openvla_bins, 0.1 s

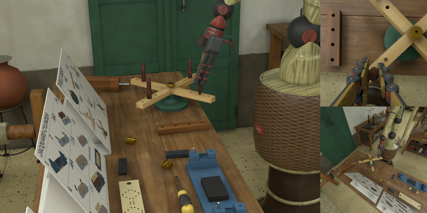R 149 -107 1791, -30 91 31, -23 -38 90, 16. Base. Camera 1536, -3 -92 -39

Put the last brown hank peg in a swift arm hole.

128 131 129 128 128 128 14 128 128 128
